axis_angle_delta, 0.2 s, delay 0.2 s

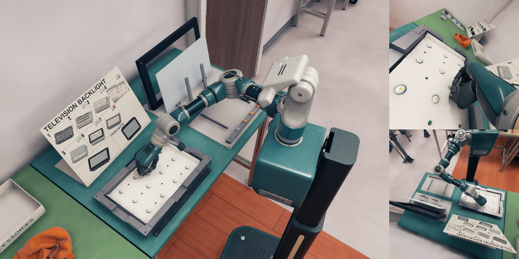R 530 74 28, 6 17 -98, 36 91 18, 0, tips 17 39 107, 19 53 108, 6 43 74, -9 40 66, -21 39 59. Base. Camera 29 692 1205, 28 -59 -76, -91 -42 -1

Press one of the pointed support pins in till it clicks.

position: 0.0 0.0 -1.6; rotation: -0.96 0.19 -0.21 0.1; thumb: 0.1 0.3 -0.2; index: 0.1 -0.5 -0.3; middle: 0.0 0.0 -0.4; ring: 0.0 0.1 -0.5; little: 0.1 0.1 -0.4
base: 0.0 0.0 0.0
